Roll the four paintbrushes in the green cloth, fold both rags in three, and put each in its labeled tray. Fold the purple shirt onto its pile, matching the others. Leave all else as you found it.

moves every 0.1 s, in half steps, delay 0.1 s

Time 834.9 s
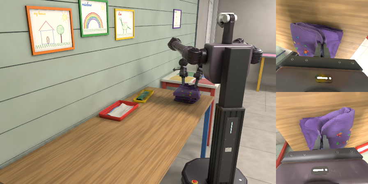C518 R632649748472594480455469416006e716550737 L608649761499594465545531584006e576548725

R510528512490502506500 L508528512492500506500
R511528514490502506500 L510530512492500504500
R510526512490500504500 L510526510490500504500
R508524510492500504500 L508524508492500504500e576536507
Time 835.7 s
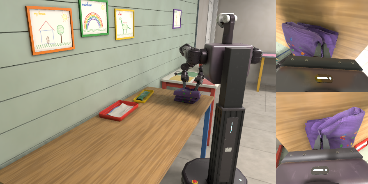C518 R635660753466589469458456421006e717560738 L611660766493589454542544579007e602561731

hold
R502502498 L498502496
hold
R502502498500500500521 L500500496500500500521
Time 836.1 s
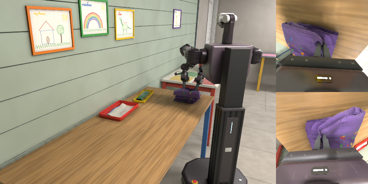C518 R635660753466589469458456421006e717560738 L611660766493589454542544579007e603561731

hold
hold
hold
hold
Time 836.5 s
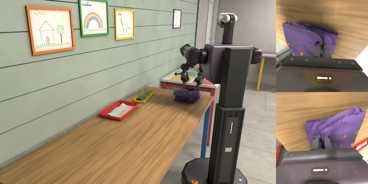C518 R636660753465589469458456421023e717560738 L611660767493589454542544579015e603562731

hold
R500498498
hold
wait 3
L496498492
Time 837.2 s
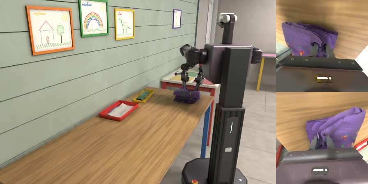C518 R636660753466589469458456421027e717560738 L611660767493589454542544579028e603562731

R498498496 L496498490
hold
hold
hold
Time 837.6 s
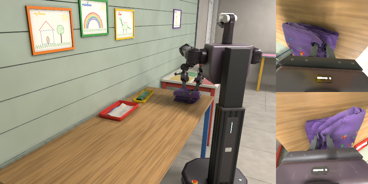C518 R635660753466589469458456421027e717560738 L611660766493589454542544579028e601561731

R504498504502500498500 L504498500504500498500
R508496510506500496500 L506496504506500496500
R511492514510500496500 L506492510510500496500
R511490516512500494500 L511490514512500494500
